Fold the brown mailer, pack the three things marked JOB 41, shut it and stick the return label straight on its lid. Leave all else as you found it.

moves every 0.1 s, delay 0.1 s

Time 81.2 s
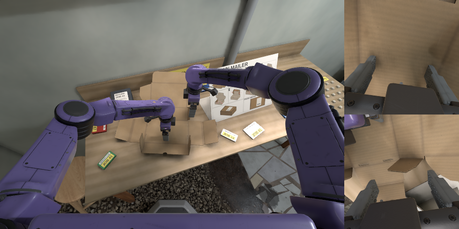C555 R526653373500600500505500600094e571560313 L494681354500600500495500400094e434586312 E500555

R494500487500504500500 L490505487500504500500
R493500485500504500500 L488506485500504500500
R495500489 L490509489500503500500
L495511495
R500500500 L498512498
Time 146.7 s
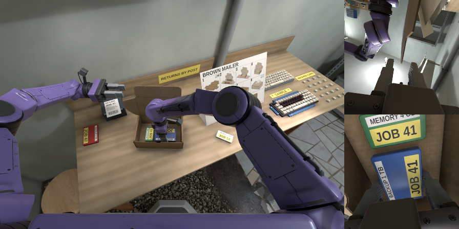C555 R493676347514599500503500600078e540570310 L449616369600500497503501600030e398571300 E500555

hold
hold
hold
R501498499
R500495500
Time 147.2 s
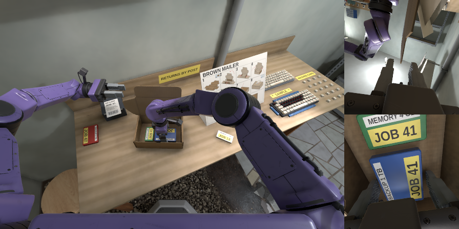C555 R493677346514599500503500600088e540571310 L449616368600500497503501600030e398570300 E500555

R500483500
R500469500
R500457500
R503452499
R515449498500500502500e527458500
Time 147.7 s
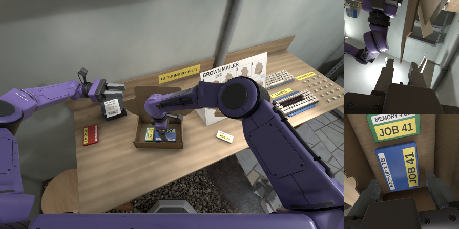C555 R493666346514599500503500600088e542563310 L449616368600500497503501600030e398570300 E500555

R531450496500500504500e544454499
R551458494500500507500e563455497
R566469492499500508500e573461491
R574477490499500509500e581470485
R575479490499500510500e584479478
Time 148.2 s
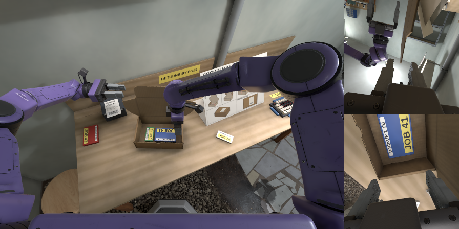C555 R515646344504600500503499600088e569541307 L449616368600500497503501600030e398571300 E500555

R573477494499500512500e588489470
R566474503499500516460e587501464
R540471524499500523460e571519472
R512468546500500529460e547533486
R491467559500501531481e523539501
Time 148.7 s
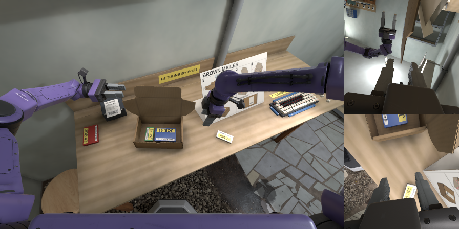C555 R538636347479598500503501600048e599540296 L449616369600500497503501600030e397571300 E500555

R485470558500501528500
R488480539501501519500
R494490518
R499498503501500503500
hold
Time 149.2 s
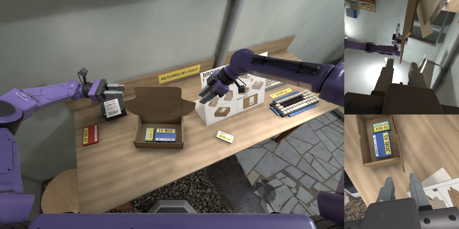C555 R534626365450587501503501600030e605553297 L449617368600500497503501600030e398571299 E500555

hold
hold
hold
R500500500
hold
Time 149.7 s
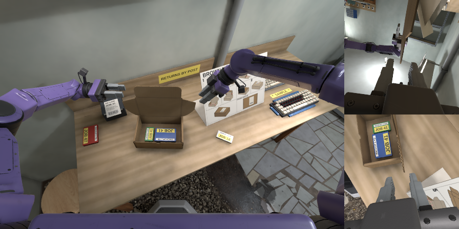C555 R534626365450586501503501600030e605553297 L449617368600500497503501600030e398571300 E500555

hold
hold
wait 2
R491516502500499500496 L519500498500499500494
R483531503 L537499497
R480538503 L544499496500499500500
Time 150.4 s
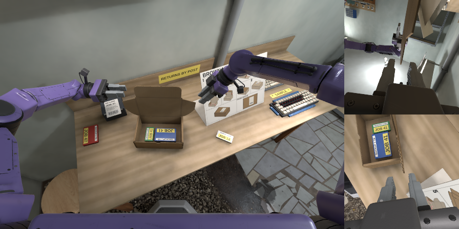C555 R531631366450587500502501600026e603555300 L455616368600500498502501600024e398569300 E500555

R484531502 L535500498
R490518501500500500500 L520501499
R495507499500500500474 L508500499500500500476
hold
hold
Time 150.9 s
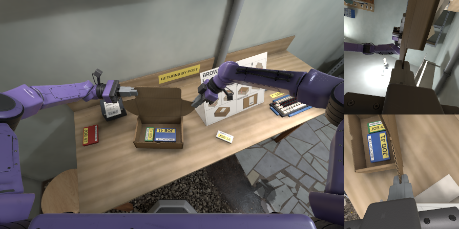C555 R527639366450587500502501600002e599559303 L464617367600500498502501600002e400567301 E500555

hold
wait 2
L500500498503500500500
L500501493520500500500
L500502487539500499500
L500505483553500499500
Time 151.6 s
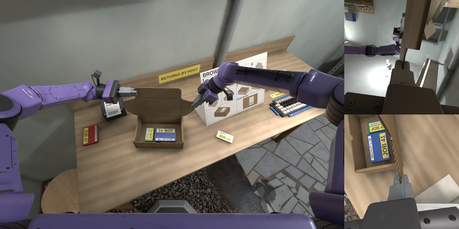C555 R527639366450587500502501600002e599559303 L464617366600500498502488599002e400566301 E500555

L500508482557500499500
L500512484558500499500
L500514486558500499500e493506495
L500516489558501499500
L500518492558501499500
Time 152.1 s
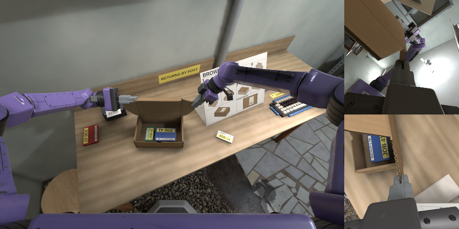C555 R527639366450587500502501600002e599558303 L464621359600500499500412547002e394567297 E500555

L500519496558501499500
L500520499558500499500
L500519502558500499500
L500519505558500499500
L500517509558500500500
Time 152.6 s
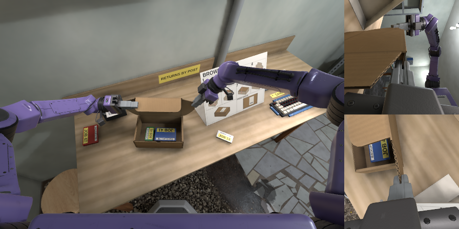C555 R527638366450587500502501600002e599558303 L464629358600500498499405468002e394574297 E500555

R500500500 L500515511554500500500
L500509507534500500500
L500502501509500500518
L498494494478500500500
L494488490456500501522
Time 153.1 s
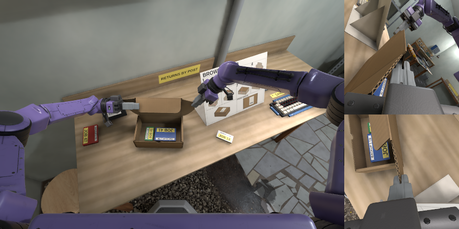C555 R527639366450587500502501600002e599558303 L464633361600500499499430428002e396579298 E500555

L481483489443500500500
L467482491446501502500
L461486495475507510500e495481498
L469490497509516519500
L477494500533523524500
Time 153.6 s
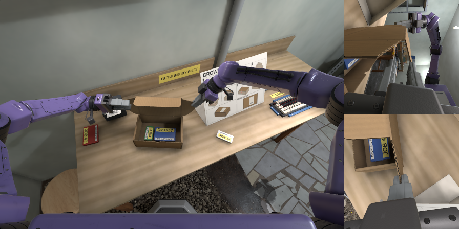C555 R527638366450587500502501600002e599558303 L454627358600507494505403477024e392572295 E500555

L478495501541525526500
L478497503542525526500
L477498506542525527506
L481501511542524527500
L486503516542524527500
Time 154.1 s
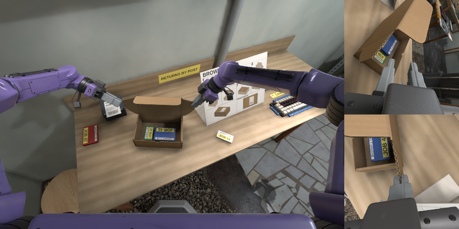C555 R527638366450587500502501600002e599558303 L444626359581555478518442421030e395558297 E500555

L491505521542524526500
L496508524540523525496
L505517518528516518500
L513526509514508509500
L516530501
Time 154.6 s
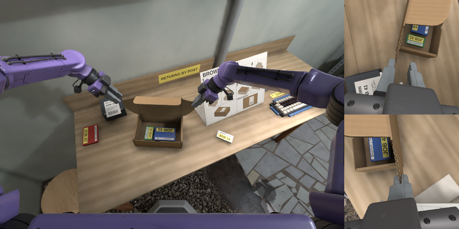C555 R527639366450587500502501600002e599558303 L442630367551586498499498400026e398545295 E500555

L514525500
L509515499
L504506499500500500474
hold
hold
